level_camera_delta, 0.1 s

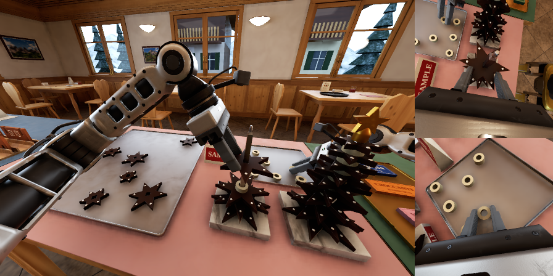R 307 311 383, -47 77 44, 68 0 73, 28. L 59 171 246, 53 84 -13, -24 0 -97, 49. Base. Camera 1131, 0 45 89, 100 0 0

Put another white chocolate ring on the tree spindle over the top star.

R500499500500500500472 L499537500500500500490 B500500500
